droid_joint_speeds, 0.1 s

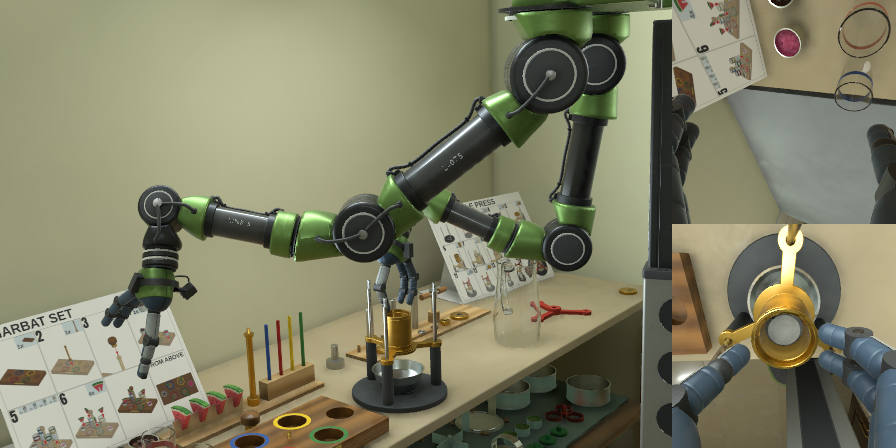R joints -16 2 114 34 -93 129, 461 -45 213, 0 0 -100, -23 -97 0, 52, tips 0 -35 145, 12 34 147, -12 34 147. L joints 20 45 58 -27 -101 -46, 728 506 275, 47 14 -87, -80 49 -35, 126, tips 0 75 145, 12 -74 147, -12 -74 147. Torso joints 752. Base. Camera -213 1584 744, 44 -88 -20, -90 -43 -5

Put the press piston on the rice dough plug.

[0.00, 0.04, 0.06, 0.01, -0.08, 0.05, 0.58, 0.000, 0.000, 0.000, 0.000, 0.000, 0.000, 0.000, 0.000, 0.000, 0.00, 0.00, 0.00, 0.00, 0.00, 0.00, 0.00, 0.000, 0.000, 0.000, 0.000, 0.000, 0.000, 0.000, 0.000, 0.000, 0.000, 0.000, 0.000, 0.00]
